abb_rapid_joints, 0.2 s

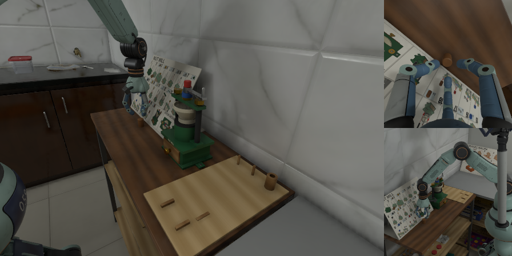R joints -30 40 92 -6 40 -71, 451 278 72, 0 0 -100, -26 96 0, 40, tips 0 -28 146, 24 14 146, -24 14 147. Torso joints 271. Base. Camera 196 -485 394, 51 73 -45, 83 -55 4
MoveAbsJ [-30.3,40.2,92.4,-6.0,40.4,-70.6], vmax, fine, tool0;
g_MoveTo 39.7;
Set_thumb [0.0,-27.5,146.3];
Set_index [24.5,14.2,146.5];
Set_middle [-24.1,13.7,146.6];
Set_torso [270.6];
Set_base [0.0,0.0,0.0];

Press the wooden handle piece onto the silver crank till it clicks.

MoveAbsJ [-30.1,41.5,92.2,-6.1,39.4,-70.7], vmax, fine, tool0;
g_MoveTo 39.8;
Set_index [24.5,14.3,146.4];
Set_middle [-24.3,13.7,146.5];
